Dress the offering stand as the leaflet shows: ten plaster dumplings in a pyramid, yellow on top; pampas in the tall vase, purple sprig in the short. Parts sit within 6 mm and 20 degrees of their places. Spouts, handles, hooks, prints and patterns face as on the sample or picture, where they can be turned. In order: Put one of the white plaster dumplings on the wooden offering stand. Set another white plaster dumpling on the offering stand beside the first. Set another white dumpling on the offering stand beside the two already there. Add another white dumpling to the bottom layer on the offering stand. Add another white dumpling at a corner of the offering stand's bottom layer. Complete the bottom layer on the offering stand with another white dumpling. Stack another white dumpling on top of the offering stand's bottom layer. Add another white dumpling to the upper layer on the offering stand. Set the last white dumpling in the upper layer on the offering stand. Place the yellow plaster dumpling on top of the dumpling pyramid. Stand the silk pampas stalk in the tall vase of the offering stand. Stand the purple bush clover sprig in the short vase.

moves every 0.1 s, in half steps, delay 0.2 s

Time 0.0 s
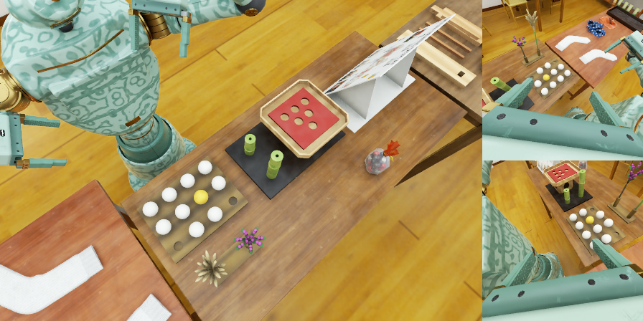C568 R381657328569567527538498407110e309681296 L448626372486568428402503522110e503637435

hold
B498498494
B494493479
L496498501 B489487462
B485483450
B483483446
B485485452
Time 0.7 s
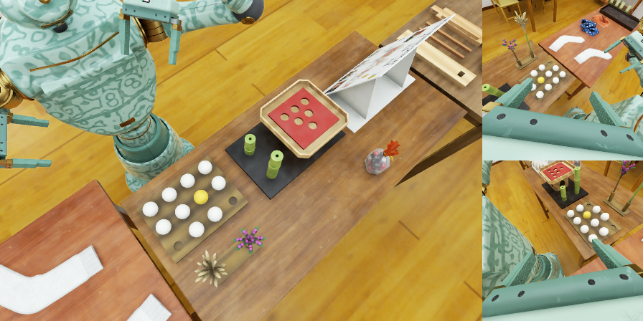C568 R369657328571568521530498405110e298681300 L439626366480568430404503529110e500637428

B490489467
B496495486
hold
hold
R501498503
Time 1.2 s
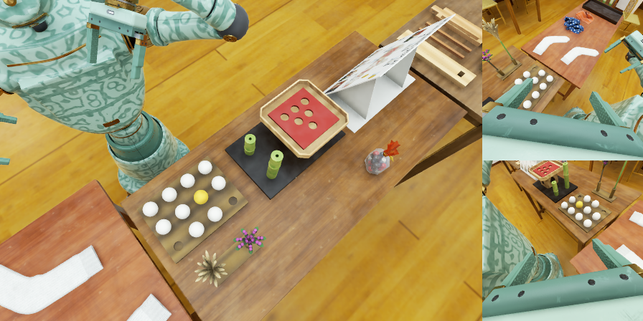C568 R349657330573567512518498402110e273681313 L423625359472568433409503541110e491636410

hold
hold
hold
hold
hold
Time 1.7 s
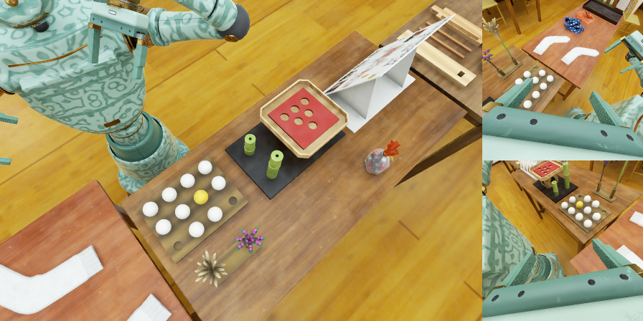C568 R350657330573567512518498402110e273681312 L424626359472568433409503541110e491637410

hold
E509493
E533473
E563447
E586427
E591423
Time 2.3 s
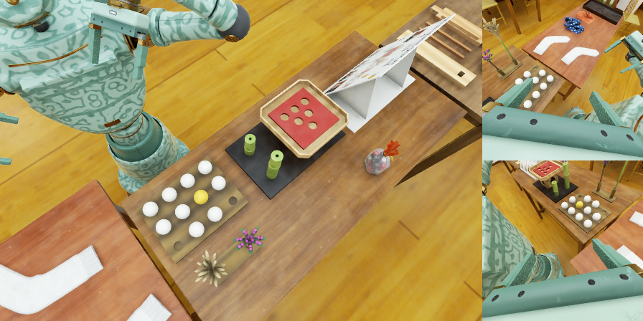C568 R350657330573567512518498402110e273681312 L424626359472568433409503541110e491637410

E573439
hold
hold
hold
hold
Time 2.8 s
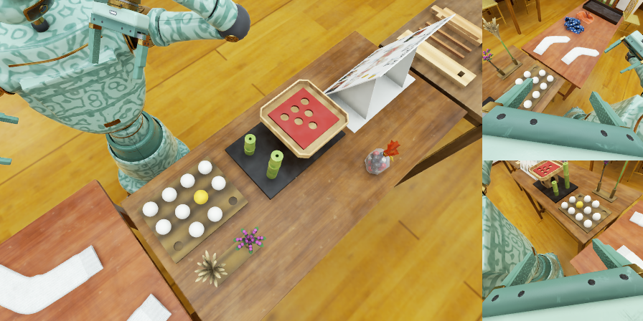C568 R350657330573567512518498402110e273681312 L424626359472568433409503541110e491637410

hold
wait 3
L496500500500504500500
L490504499500510500500e498500501
L483506498501518497500e502504499
L477508499501526497500e502506499
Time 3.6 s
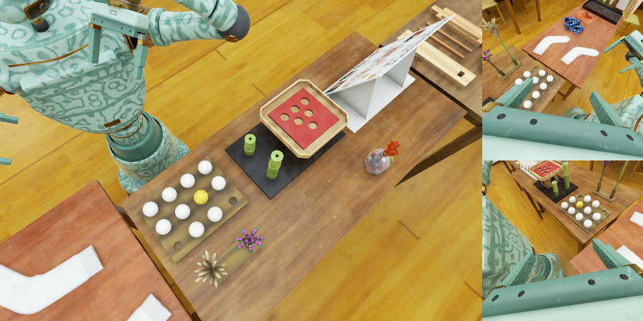C568 R350657330573567512518498402110e273681312 L424626359471568433409503542110e491637410

L468510499500534500500e504512500
L461510499497540504500e503512501
L454506500495544507500e502512499
L448502501493548513500e502514499
L444494501493550520500e504516498
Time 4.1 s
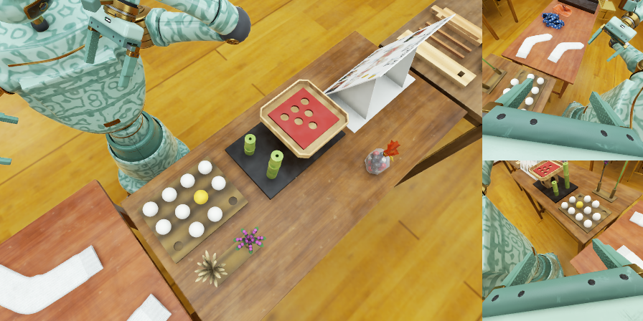C568 R350657330573567512518498402110e273681312 L416628358455568442424504565110e491638410

L444484501488550529500e505520497
L447472499484546538500e505522502
L455460493482538546500e507524505
L468446479480528554500e505526502
L483436461479516562500e504528498
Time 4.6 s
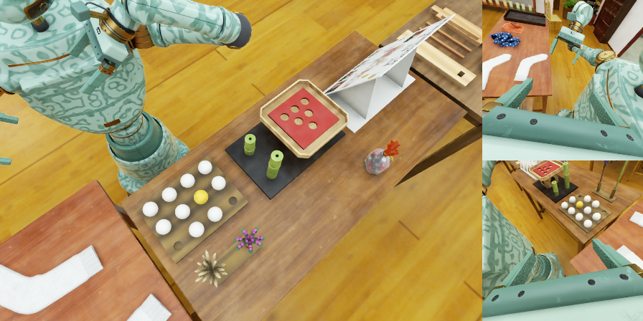C568 R350657330573567512518498402110e273681312 L402625358421550465459500591110e492643409

L504434441480500563500e504524503
L530440417483484564500e505526504
L555456397490468560500e505528504
L581478376496452555500e503524505
L601510363503440544500e504524507
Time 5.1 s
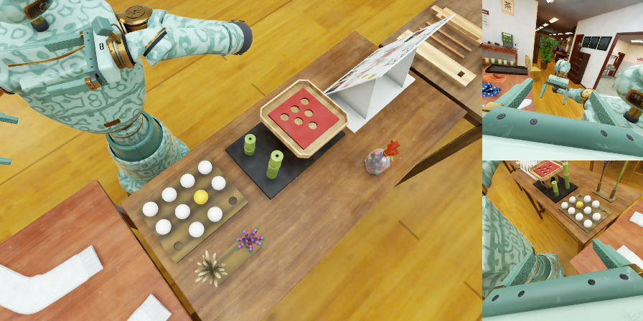C568 R350657330573567512518498402110e273681312 L400610345405494468468499595110e493649409

L616550362515432531500e503526505
L628588367525428521500e504528507
L632624383534428509500e502524508
L629654407544432497500e502522508
L621674434552440487500e501518506
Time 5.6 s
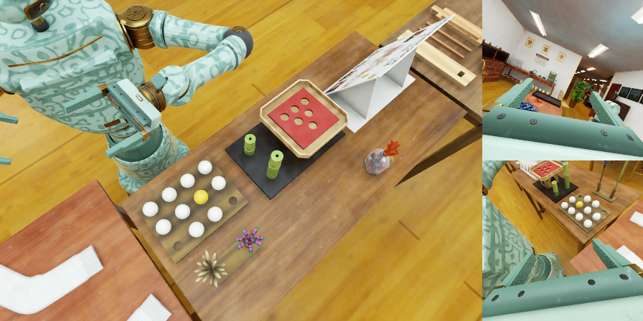C568 R350657330573567512518498402110e273681312 L424614313438469428430479569110e494656410

L607684462558448482500e501516506
L593684490561458478500e500514504
L578678514561468478500e500514504
L567666532560476476500e500510504
L551642543555486479500e499508503
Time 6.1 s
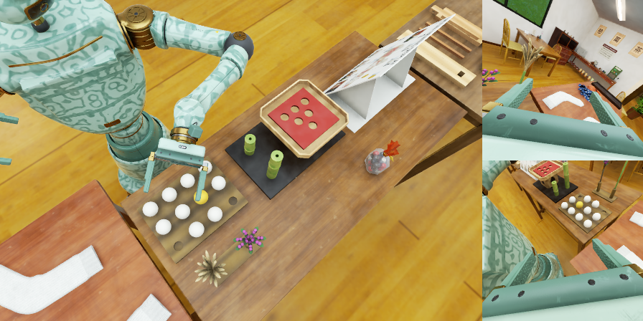C568 R350657330573567512518498402110e273681312 L456658293487512401405470509110e494661412

L537620548549492482500e499510503
L528600546542494486500e499512503
L520576541535498490500
L514554534526500493500
L507530521515500494500
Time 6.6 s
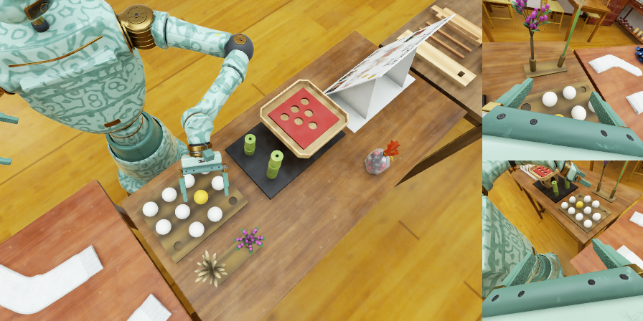C568 R350657330573567512518498402110e273681312 L471701305510561421402494483110e494665414

L501514511508500498500
hold
hold
L500498500
hold
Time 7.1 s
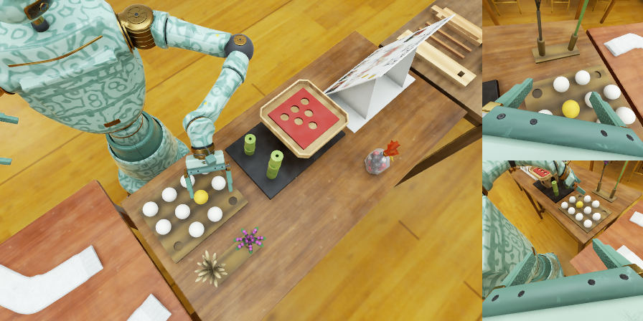C568 R350657330573567512518498402110e273681312 L473709310512571431402500482110e494665414

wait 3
L496522489500500500460
L494548476500500500460
L497562470499500498460
L502564470
L504564470
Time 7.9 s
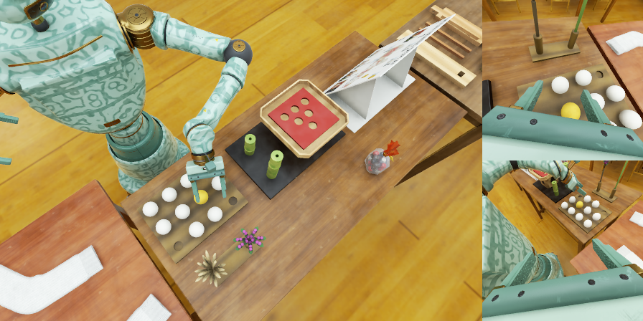C568 R350657330573567512518498402110e273681312 L473714307512571431402500482074e493667411

L507562471
L504550475
L503538480
L502524487
L503514494
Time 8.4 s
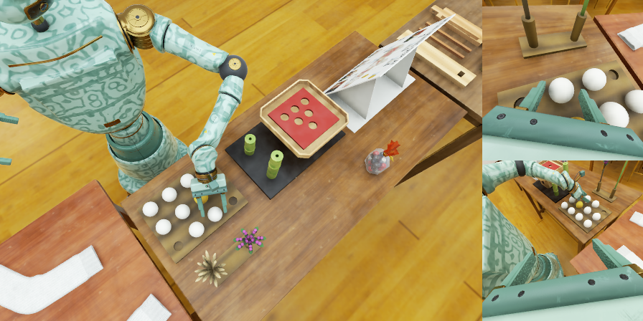C568 R350657330573567512518498402110e273681312 L474732298513571430402500482064e489676404

hold
hold
L498498501
hold
L500498500500500500481
hold
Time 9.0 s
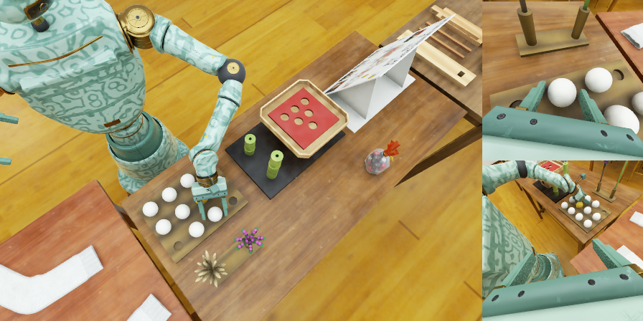C568 R350657330573567512518498402110e273681312 L474735297513571430402501482064e488678402

hold
L498500501
L498496501
L498476501
L502452504
L509432516498498501500
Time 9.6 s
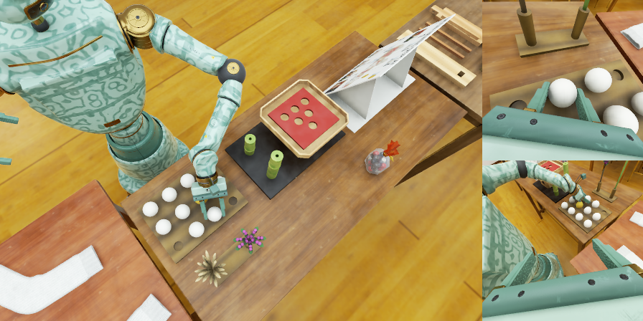C568 R350657330573567512518498402110e273681312 L474734297513571430402501482049e488678402

L518422529498494501500
L532420546495486498500
L541424559492480498500
L549432569489476497500
L555438575489472497500
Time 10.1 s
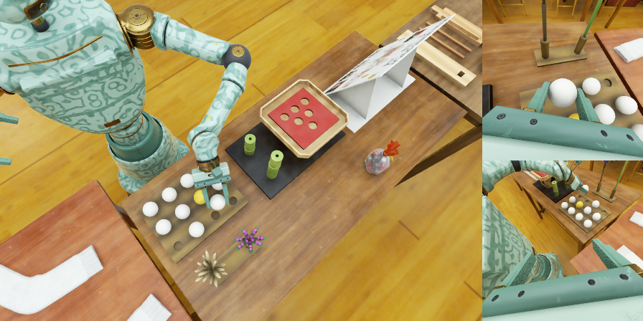C568 R350657330573567512518498402110e273681312 L479715305518568429403500475049e492670409

L558446578489472497500
L560452581490472494500
L564458584492472493500
L567462582494472497500
L573468583496470497500
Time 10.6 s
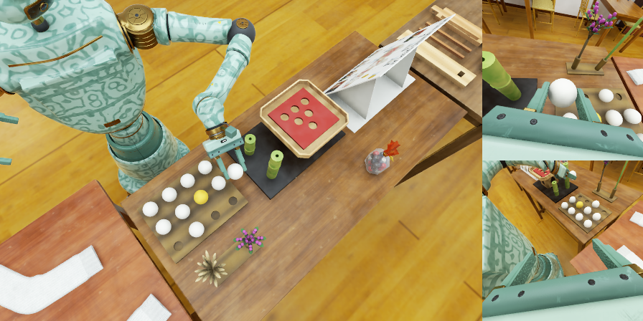C568 R350657330573567512518498402110e273681312 L494700325539560430412500452049e496664430

L575474582496470497500
L578482580496472497500
L582488576499474498500
L588496566500476500500
L592506557503482501500
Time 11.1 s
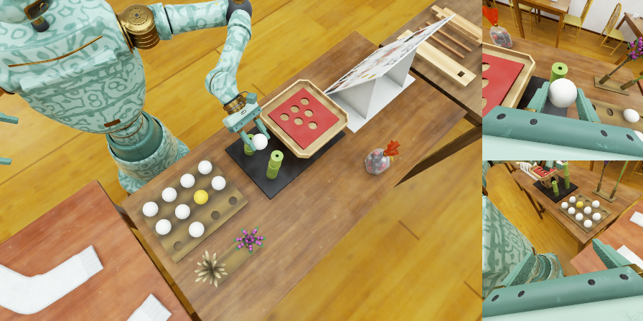C568 R350657330573567512518498402110e273681312 L514693347557556440428500431049e494659450

L593514550504490503500
L587520543
L577520538
L560516531500500500500
L533510519
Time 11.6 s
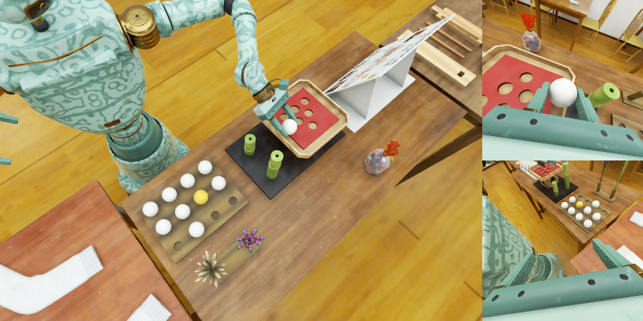C568 R350657330573567512518498402110e273681312 L539696361562558448436500423049e490657460

hold
hold
hold
L500498500
hold
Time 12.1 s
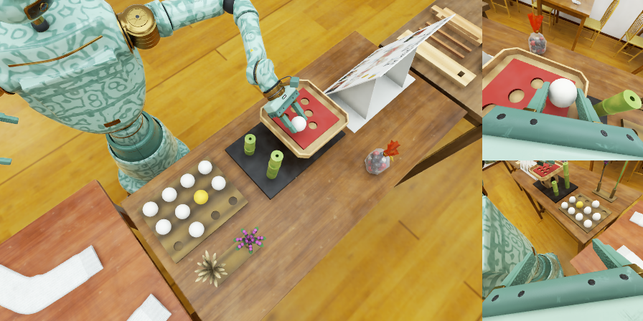C568 R350657330573567512518498402110e273681312 L545698365562558448436500423049e489657462

L509500504
L524500510
L541502516501500502500
L553504521
L552510520
L544516517
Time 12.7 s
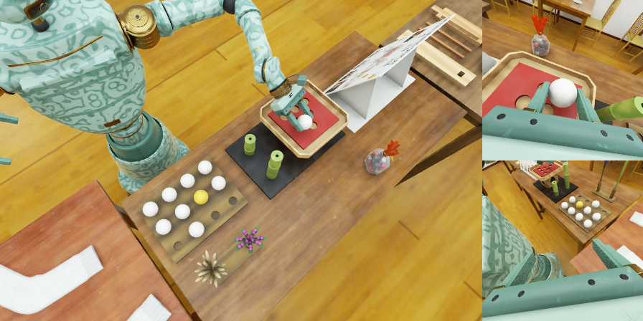C568 R350657330573567512518498402110e273681312 L550699367562559448436500423049e489657461

L529520512
L515520506
L505516504
L501510502
L501506502
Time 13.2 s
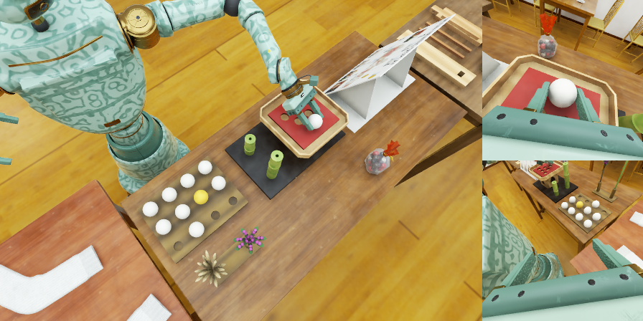C568 R350657330573567512518498402110e273681312 L561704370562559448436500423049e490657460

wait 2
L498498501
hold
L498498501500500500515
hold
L500498500
